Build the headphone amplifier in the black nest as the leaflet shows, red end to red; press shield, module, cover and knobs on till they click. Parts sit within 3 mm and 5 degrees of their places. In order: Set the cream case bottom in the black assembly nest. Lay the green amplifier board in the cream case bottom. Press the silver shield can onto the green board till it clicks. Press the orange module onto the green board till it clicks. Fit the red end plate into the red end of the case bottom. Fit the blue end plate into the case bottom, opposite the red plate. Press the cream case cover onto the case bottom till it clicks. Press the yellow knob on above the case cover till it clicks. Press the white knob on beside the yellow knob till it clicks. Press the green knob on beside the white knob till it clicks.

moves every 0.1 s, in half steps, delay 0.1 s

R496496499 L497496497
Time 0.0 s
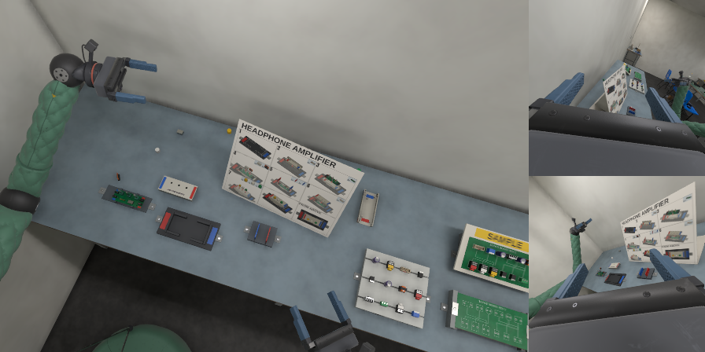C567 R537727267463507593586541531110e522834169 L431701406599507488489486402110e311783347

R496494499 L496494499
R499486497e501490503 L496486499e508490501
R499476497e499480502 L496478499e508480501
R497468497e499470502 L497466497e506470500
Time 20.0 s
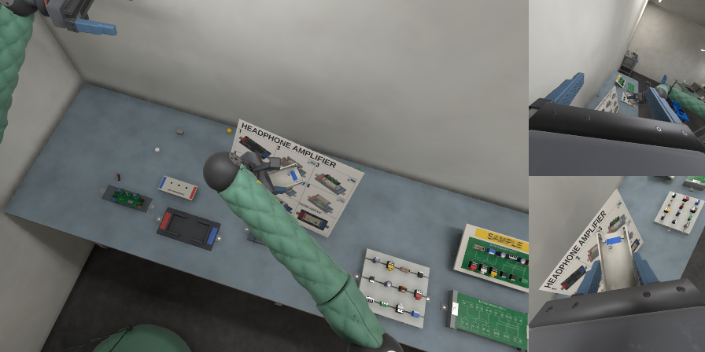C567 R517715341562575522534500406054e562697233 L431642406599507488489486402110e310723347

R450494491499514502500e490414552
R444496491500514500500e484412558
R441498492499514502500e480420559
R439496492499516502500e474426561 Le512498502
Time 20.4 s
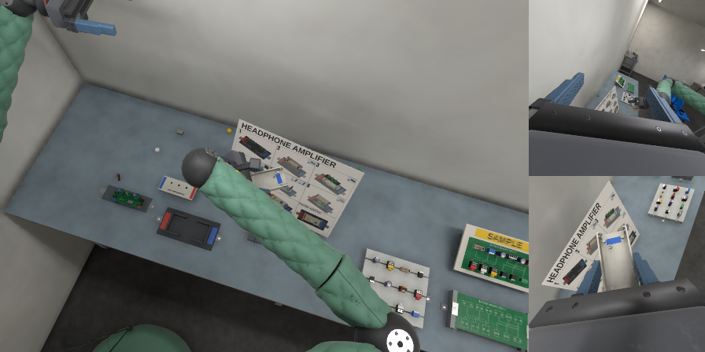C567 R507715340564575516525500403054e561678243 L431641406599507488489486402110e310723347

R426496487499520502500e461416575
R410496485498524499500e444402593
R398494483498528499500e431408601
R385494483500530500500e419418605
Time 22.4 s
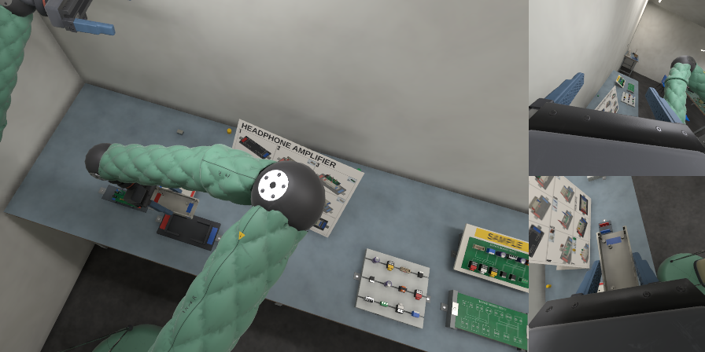C567 R448735332563575479470499405054e512630295 L430641406599507488489486402110e310723347

hold
R505498498
hold
R503498497
hold
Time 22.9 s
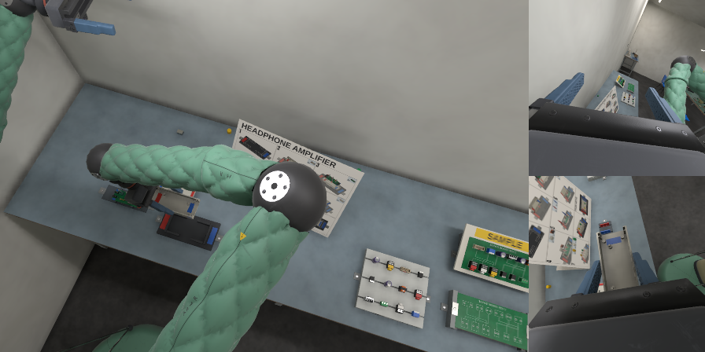C567 R448735332562575479470499405054e513630295 L431642406599507488489486402110e310723347

hold
R499520497
R499544497
R501554496
R501550498e488542521
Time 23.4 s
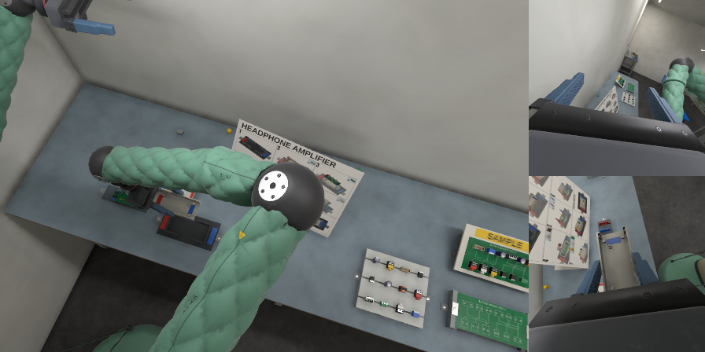C567 R448740332563575479470499405054e512634296 L431641406599507488489486402110e310723347

R501552496e486538521
R499552496
R499552496
R501550498
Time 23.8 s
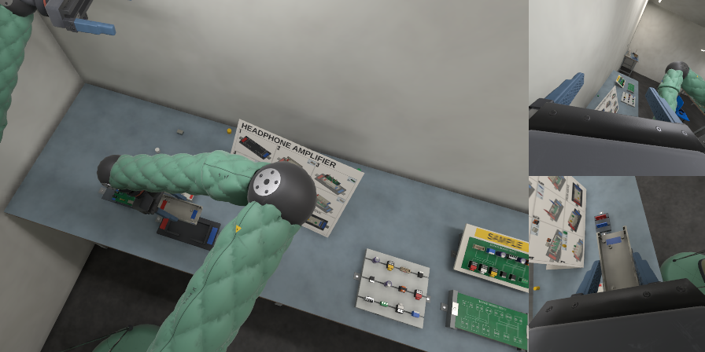C567 R449752332563575479470499405054e510641300 L431642406599507488489486402110e310723347

R501552498
R501552498
R499552497e483540517
R499552497
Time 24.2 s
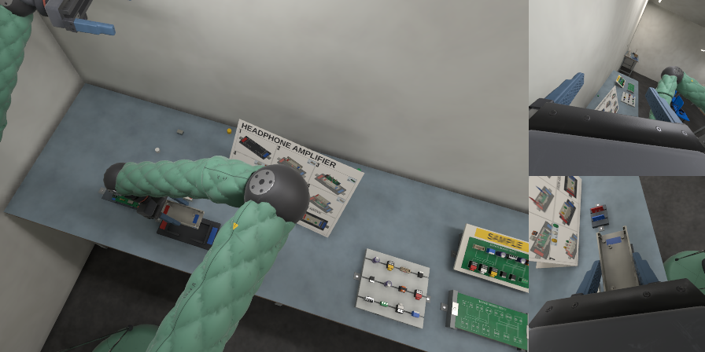C567 R449764332563575479470499405054e509649302 L431642406599507488489486402110e310723347

R499550496
R501552496
R501550498
R501552498
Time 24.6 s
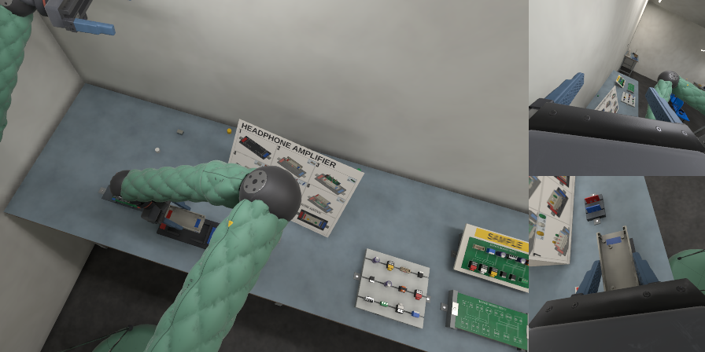C567 R449775332563575479470499405054e507657305 L430641406599507488489486402110e310723347

R501550498
R501554496e483544513
R499550496e483546511
R499550497e497564503 Le512498502
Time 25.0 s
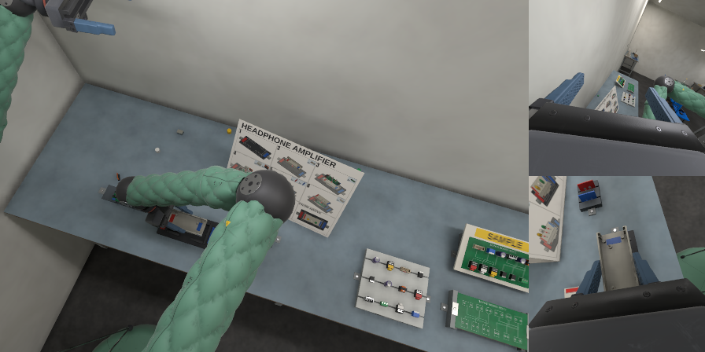C567 R449787332563575479470499405054e505665307 L431642406599507488489486402110e310723347

R501544498e508574494
R503534499e506560494
R503522497e498536499
hold
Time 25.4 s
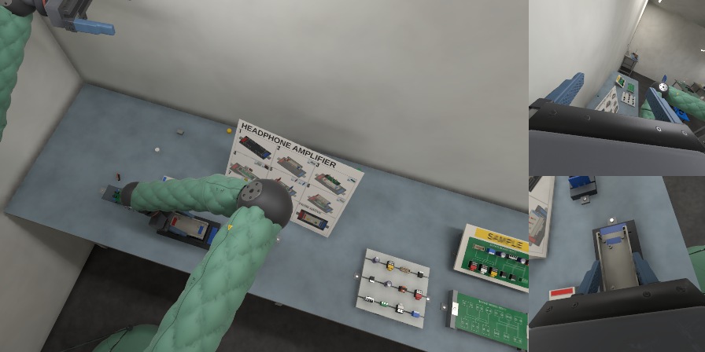C567 R449797332563575479469499405054e506676306 L430642406599507488489486402110e310723347

R499498497
hold
hold
hold
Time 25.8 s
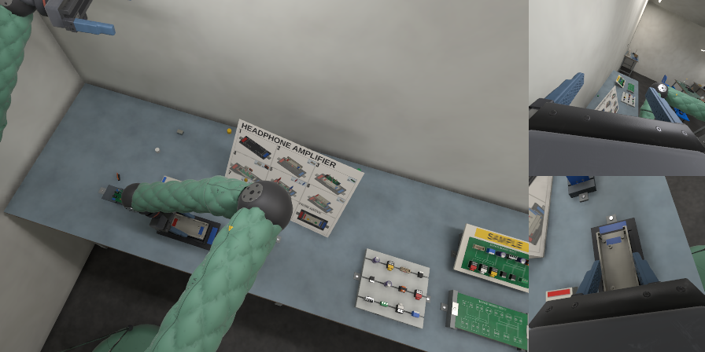C567 R449798332563575479470499405054e506677306 L430641406599507488489486402110e310723347

R501498498
R501502496
R501506496
R501508496
R501508496
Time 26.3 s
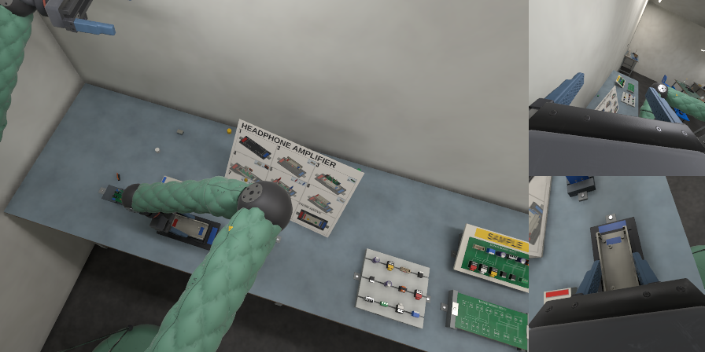C567 R449799331563575479470499405054e505678306 L431642406599507488489486402110e310723347

R501508498
R501508498
R501508498
R501508496
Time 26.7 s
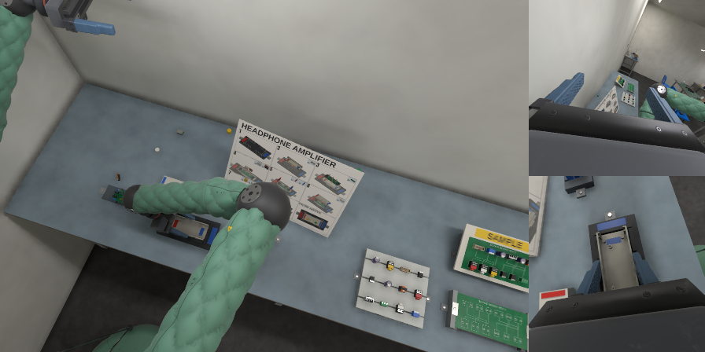C567 R449801331563575479470499405054e505679306 L431642406599507488489486402110e310723347

R501504496
hold
hold
R501498498500500500500
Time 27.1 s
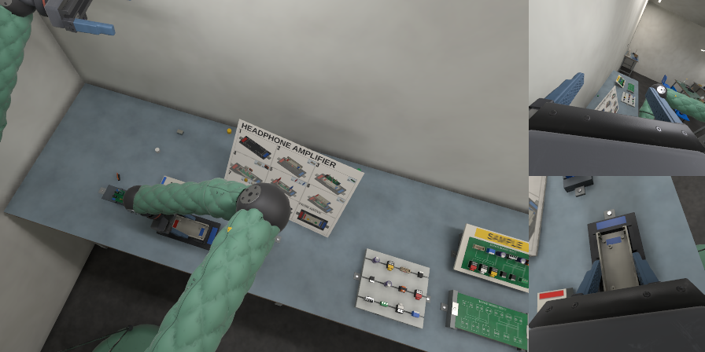C567 R449802331562575480470500405054e505680306 L430641406599507488489486402110e310723347

hold
hold
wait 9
R501498498500500500510
hold
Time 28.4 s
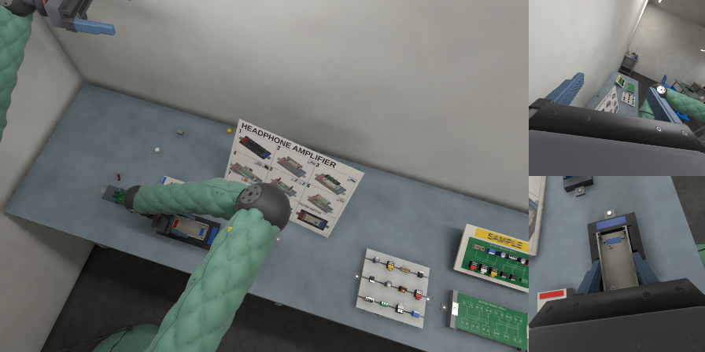C567 R449802331562575480469500405054e505680306 L431641406599507488489486402110e310723347

hold
hold
R501496496
R501486496
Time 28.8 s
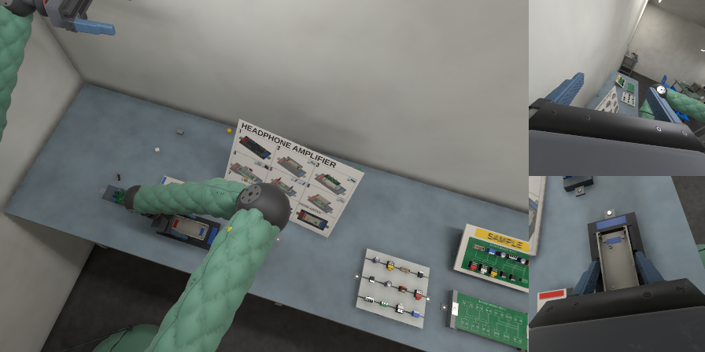C567 R449802332562575480469499405064e505680306 L431642406599507488489486402110e310723347

R501474496
R501450498
R498426499498498499500
R492422506498482499500e496448505
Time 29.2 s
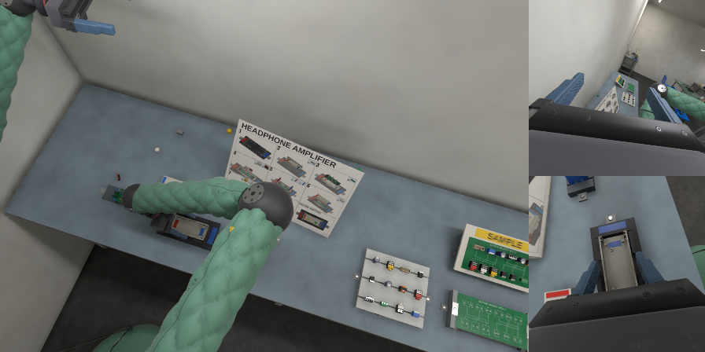C567 R449797331563575480470499405064e507677306 L431642406599507488489486402110e310723347

R485440514501464498496e478448514
R478464522501452498500
R472486524501446498494
R471500522501444498500
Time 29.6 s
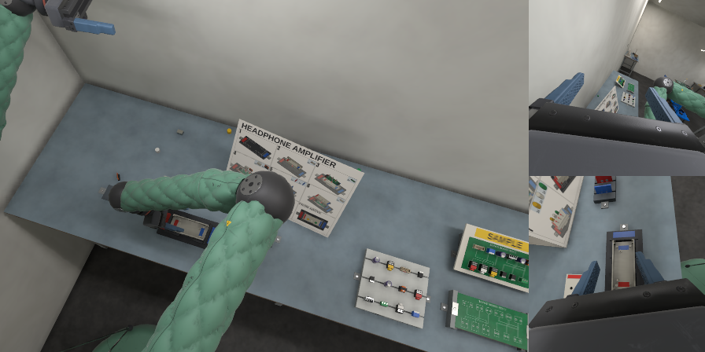C567 R446784335566575494492499400063e504665307 L431641406599507488489486402110e310722347

R472498524501444498500e472492514
R471496524501442498500e492510504
R469498523500442500495e513530494
R469496523502444501500e518528491
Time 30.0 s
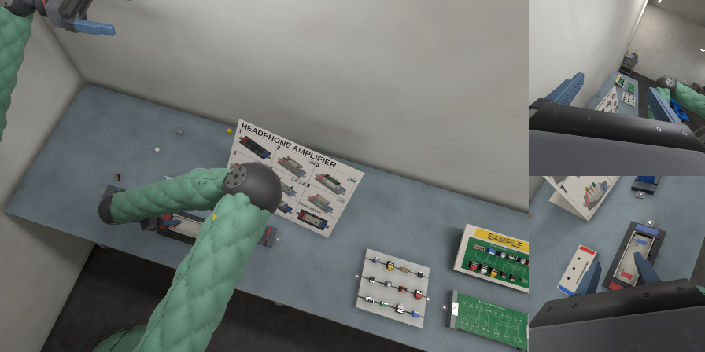C567 R439784340564574522534499406058e499663310 L430642406599507488489486402110e310723347

R469498521503444499500e523528489
R467496520503444499500e534540482
R466498520502444501496e540540478
R465500522502444501500e540536476 Le513502500
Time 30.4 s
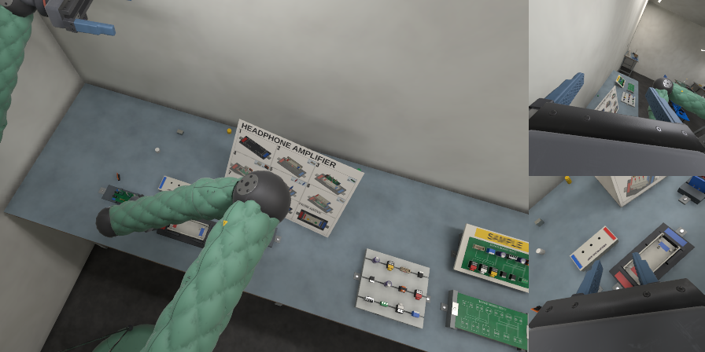C567 R432784345550573547569499428053e505668307 L431642406599507488489486402110e310723347

R464498519502444501500e541530474
R464496519502444501500e542526472
R464500517502444501496e540526471
R464498517502444501500e531508477
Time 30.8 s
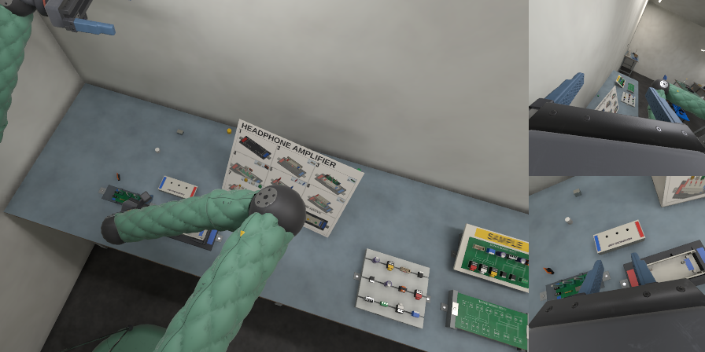C567 R424784350526573563593499463049e513674302 L431642406599507488489486402110e311723347

R463498515502442501497e540516470
R461498514502444501500e537512473
R463500515503444503500
R461496514503442503500
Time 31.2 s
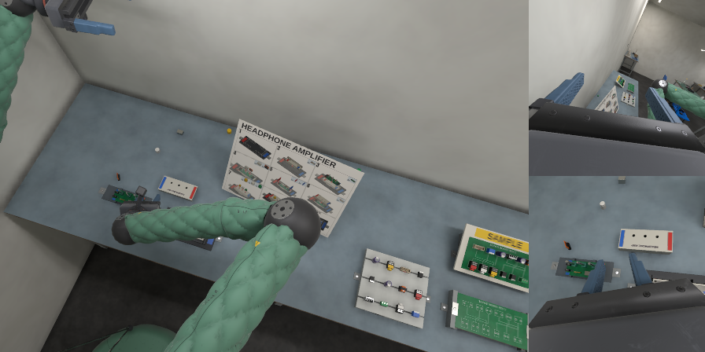C567 R416784354499572569600499503042e520676296 L431642406599507488489486402110e310723347

R462498512501442503496
R463498510499444502500
R463496510499442502500
R465496509499444502500
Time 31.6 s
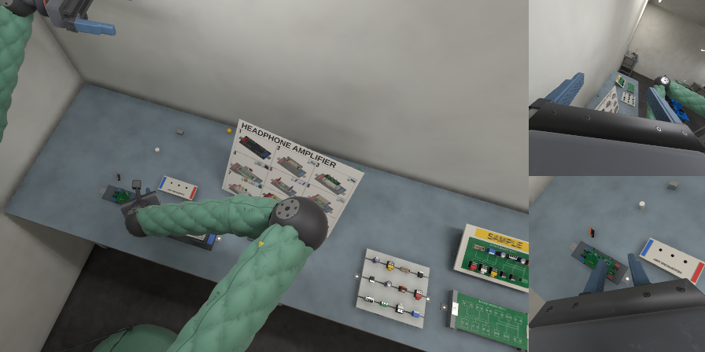C567 R407784357469571563590499544038e521670295 L431642406599507488489486402110e311723347

R463496508501442503495
R465498509501444503500
R466498507499444502500
R468498506499446502500
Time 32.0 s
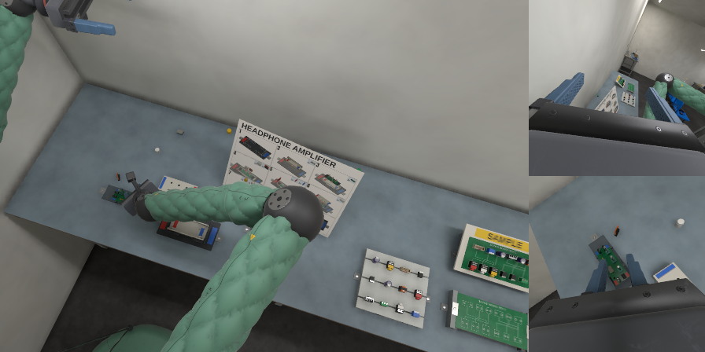C567 R400784359445570546564499577033e517662298 L431642406599507488489486402110e311723347

R471500505499452502500
R480512502500464500500
R491520501500482500500
R497520497499494502500
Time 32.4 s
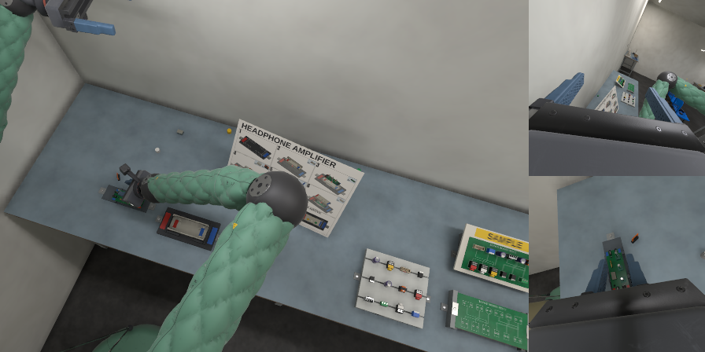C567 R394785361433570524534500594033e509658303 L431642406599507488489486402110e311723347

hold
R501500498500500500500
hold
hold
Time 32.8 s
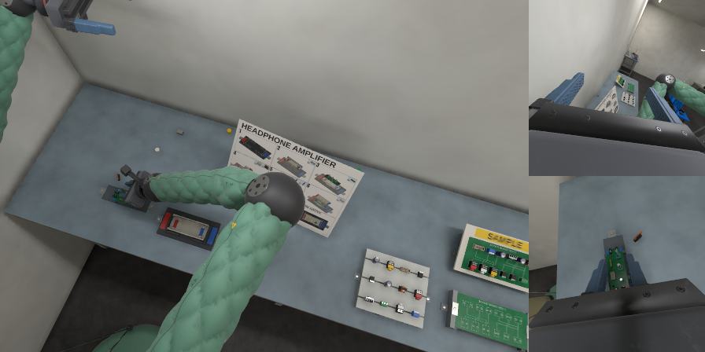C567 R393788361431569522531500595033e509661304 L431642406599507488489486402110e310723347

R501498498
hold
R501508496
R501520496
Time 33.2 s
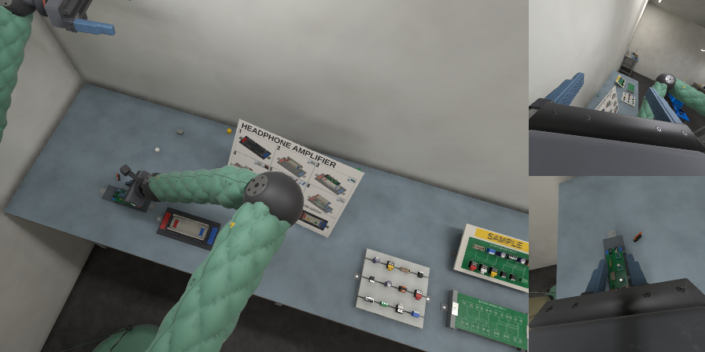C567 R393788361432570522531500595033e509660304 L430642406599507488489486402110e310723347

R501526496
R501524498
R501524498
R501522498
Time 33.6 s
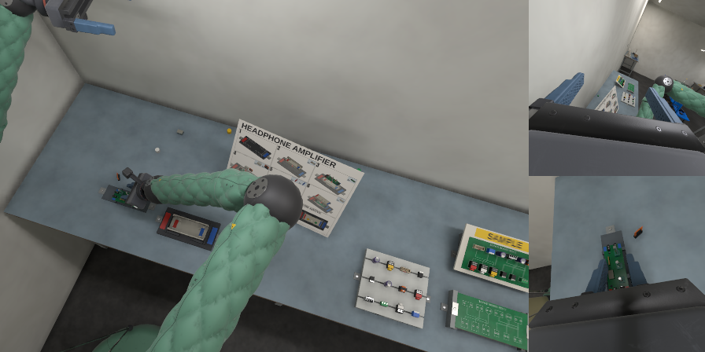C567 R393794361432570522531501595033e509666304 L431642406599507488489486402110e310723347

R501516498
R499510497
R499504497
R501500498500500500466
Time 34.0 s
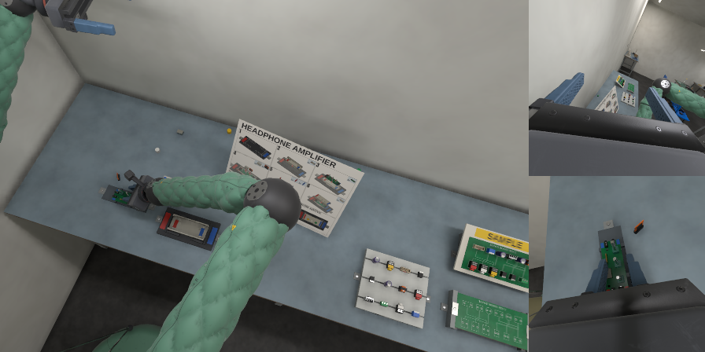C567 R393798361432570522531501595033e509670305 L431642406599507488489486402110e310723347

hold
hold
hold
hold
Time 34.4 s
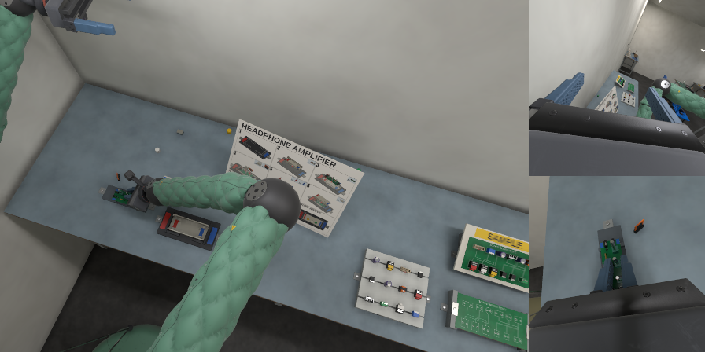C567 R393798361432570522531501595005e509670305 L431641406599507488489486402110e310723347

hold
hold
R501484496
R501466496
R506450496503510499500
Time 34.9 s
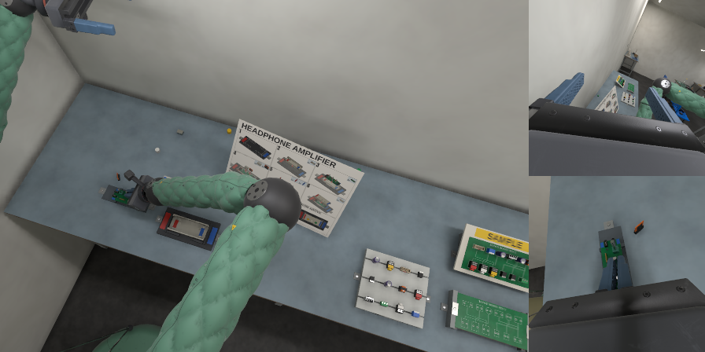C567 R393797361432570522531501595005e509669305 L431642406599507488489486402110e310723347

R512444496500524500500
R522460493500538500500
R529482491500550500500e538526475
R534496488500556500500e544552471
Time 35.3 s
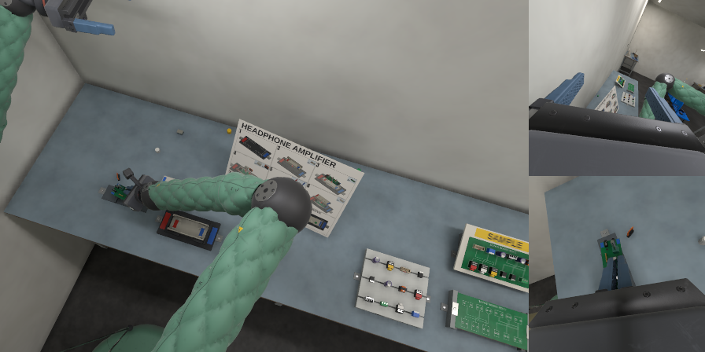C567 R397788360438570536550500586005e513661302 L430641406599507488489486402110e310723347

R536500487500558500500e540560471
R536500487502558501500e529558478
R534498488502558501500e518554485
R534498487502558501500e513556488
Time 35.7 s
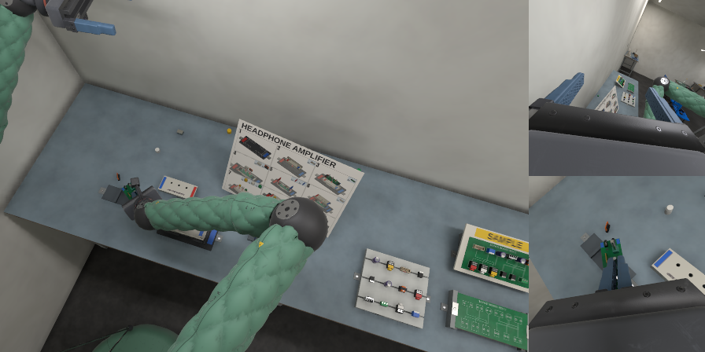C567 R404788358459570559582500558005e522672295 L431642406599507488489486402110e311723347

R535498485501558498500e505558491
R536498483501558498500e497556497
R538498483500558500500e491548501
R536500481500558500500e485546505
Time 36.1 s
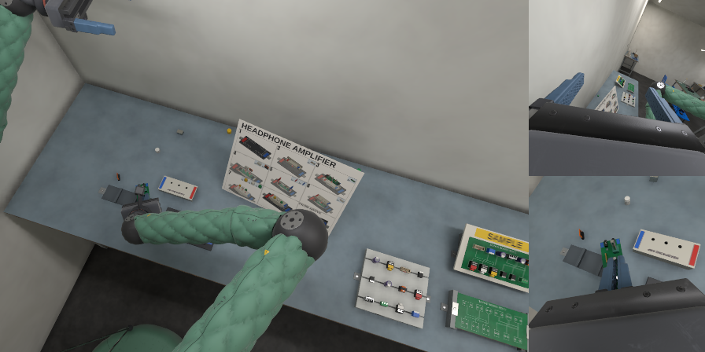C567 R412788355487570570598500518005e524683292 L431641406599507488489486402110e311723347

R538498482501558498500e480546508
R536498481501558498500e478546509
R537498479503560499500e478546509
R536498476503558499500
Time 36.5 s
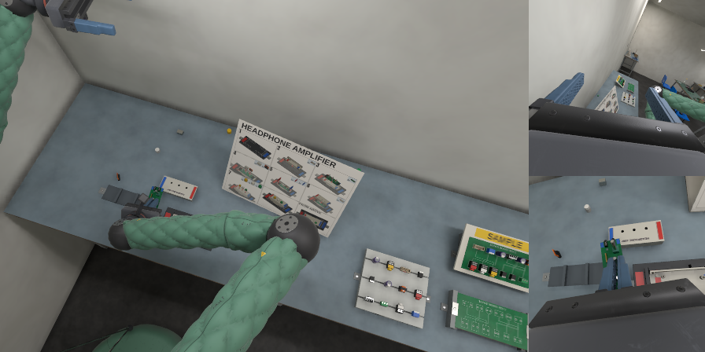C567 R421788351518570569597500475005e522692293 L431642406599507488489486402110e311723347

R536498476500558500500
R534498476500558500500
R535500474501560498500
R535498474501558498500
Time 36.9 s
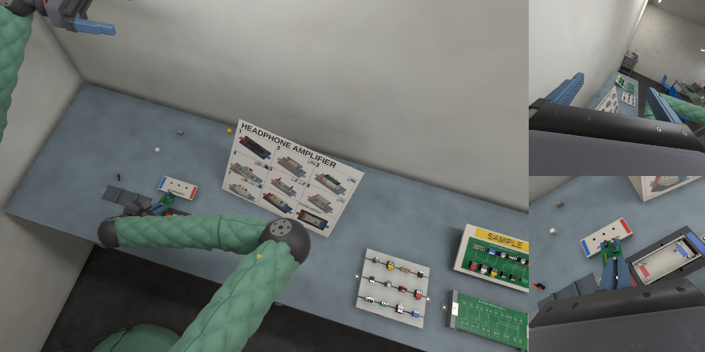C567 R429788346545570556578500437005e518701293 L431641406599507488489486402110e311723347

R535498474500558500500e486540497
R533498471500558500500e482512510
R531498471500558500500e476478526
R530498470500558500500e474456533
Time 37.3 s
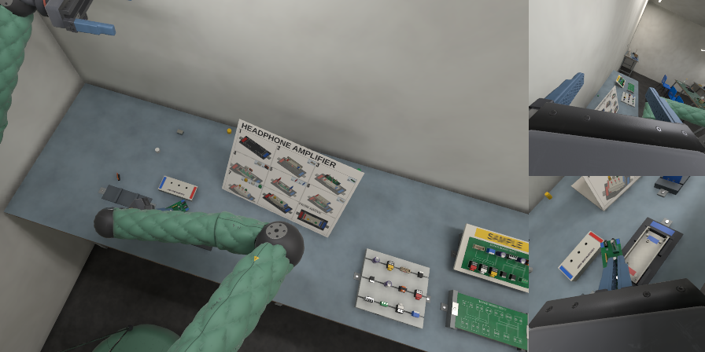C567 R436788340564569532545500410005e516708293 L431642406599507488489486402110e311723347

R530498470500560500500e476448532
R528498469498560499500e479448529
R527496471498558499500e483444526
R527500471500556500500e486448521
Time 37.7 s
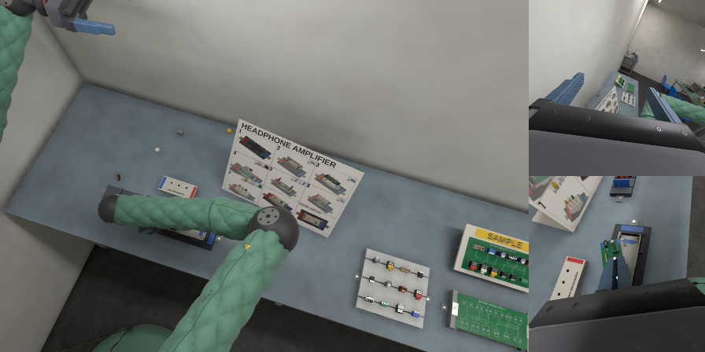C567 R442788334572569502503500400005e512698299 L430642406599507488489486402110e311723347

R524504474499554502500e490454516
R517516481499538502500e487470514
R508526490500518500500e483492513
R502522494502508501500
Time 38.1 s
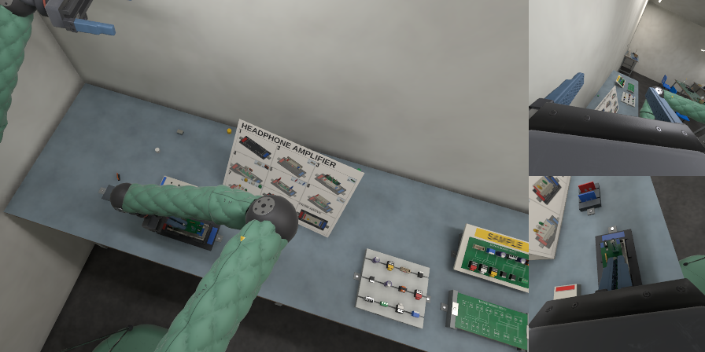C567 R446791330569569479471500404005e510688302 L431642406599507488489486402110e311723347

R501510498
hold
hold
R501498498
R501502498
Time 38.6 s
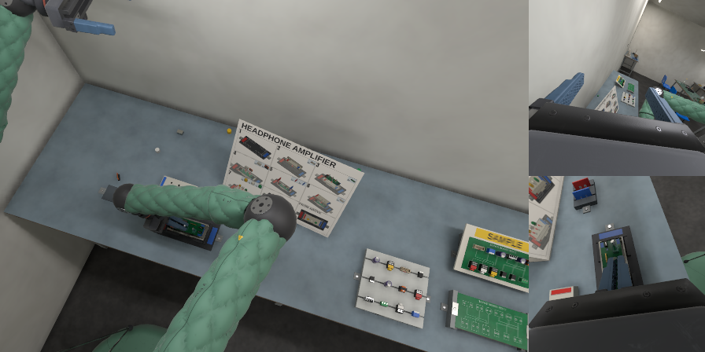C567 R447793330568569478469500405005e509688303 L431641406599507488489486402110e311723347

R501506498
R501510498
R501510498
R501508498
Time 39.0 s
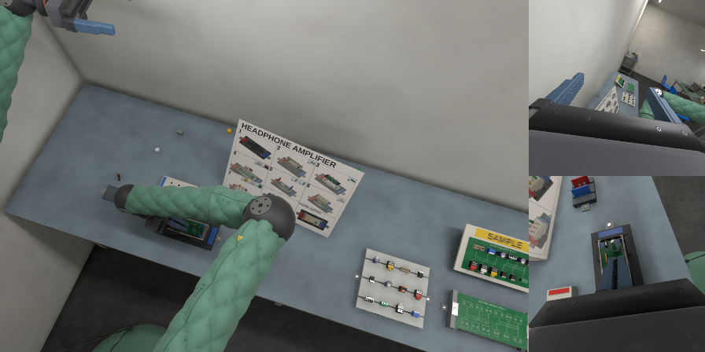C567 R447795330569569478469500405005e509690303 L431642406599507488489486402110e311723347

R501508498
R501508496
R501510498
R501506498
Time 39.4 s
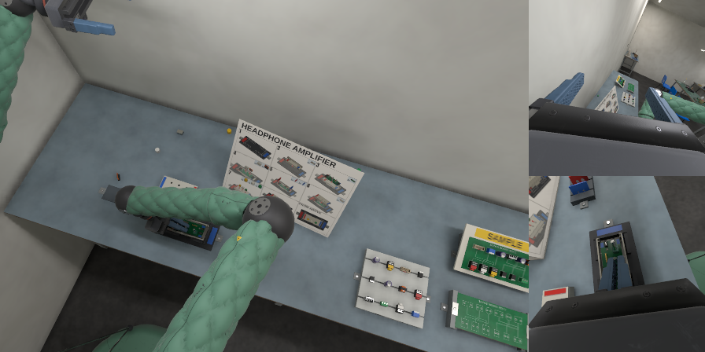C567 R447797330569569478469500405005e508691303 L431641406599507488489486402110e311723347

R501498498 L501498496
hold
hold
hold
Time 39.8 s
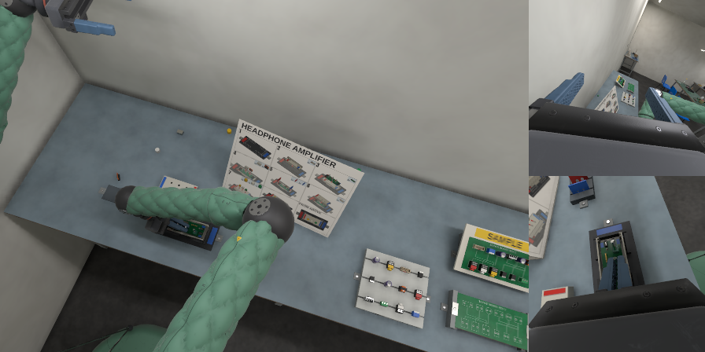C567 R447797330568569478469500405005e508691303 L431642406599507488489486402110e311723347

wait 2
R501502498
R501504498503502499500
R501506498
hold
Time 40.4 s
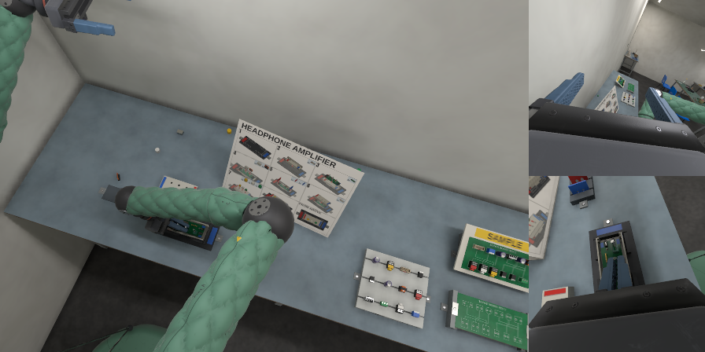C567 R447797330569569478469501405005e508691303 L431641406599507488489486402110e311723347

hold
R501504498
R501502498
R501500498
R501498498501500498510
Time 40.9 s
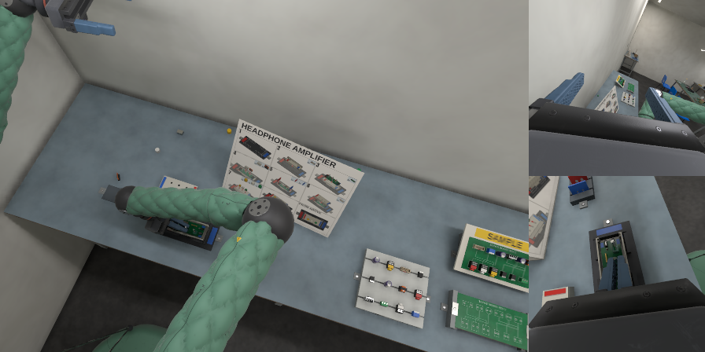C567 R447797330569569478469501405005e508692303 L431642406599507488489486402110e311723347

hold
hold
hold
R501494498
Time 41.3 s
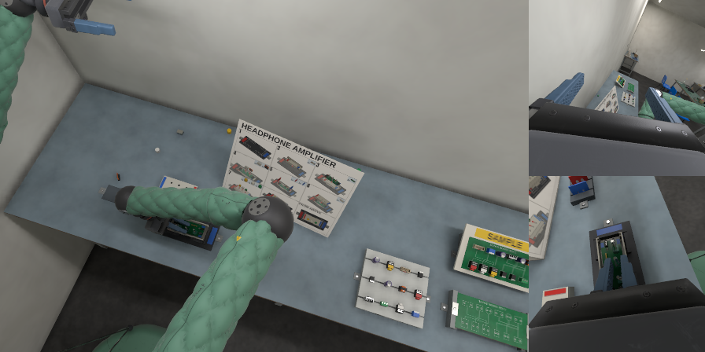C567 R447798330569569478469501405015e508692303 L431642406599507488489486402110e311723347

R501482496
R501466498
R499440502501498503500e497448509
R498426512501494503504e487414519
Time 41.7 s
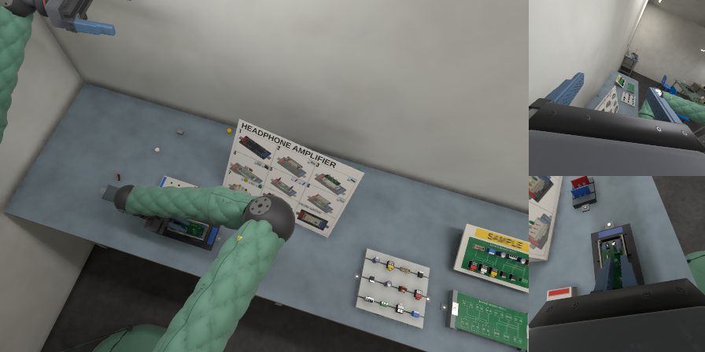C567 R447794330569569478469502405015e509690303 L431642406599507488489486402110e311723347

R495438551502478505500e478428520
R489462592500460511509e474450519
R489484611500452513500
R486494618501448515504
